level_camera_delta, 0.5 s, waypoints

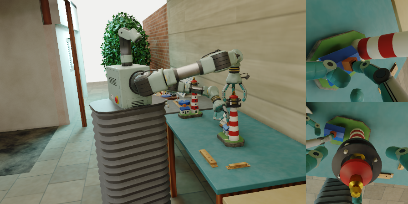R 452 355 1443, 0 100 1, -24 1 -97, 102, tips 0 -59 147, 51 29 147, -51 30 147. L 441 523 1539, 25 66 -71, 22 -75 -62, 9, tips 0 0 146, 16 -10 108, -16 -9 109. Base. Camera 643, -2 23 97, 100 7 0

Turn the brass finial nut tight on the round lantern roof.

R501534500500500500501t500500500i500500500m500500500 L498510501502500501506t499490495i500500500m500500500 B500500500
